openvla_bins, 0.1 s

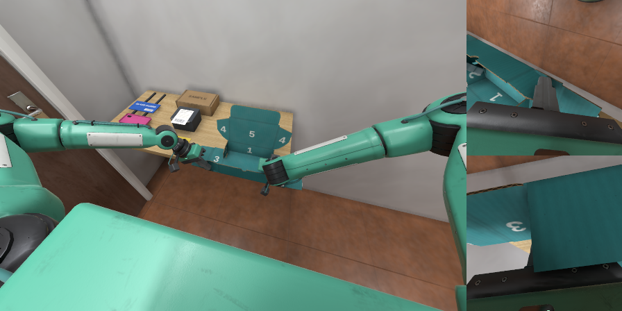R 167 35 699, 17 -6 98, -97 -19 15, 2. L -108 47 677, 58 53 62, -79 17 59, 0. Base. Head 15 51. Camera 588, 0 -63 -78

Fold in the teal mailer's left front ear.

128 128 128 128 128 128 0 135 123 133 128 127 129 0 128 128 128 128 128
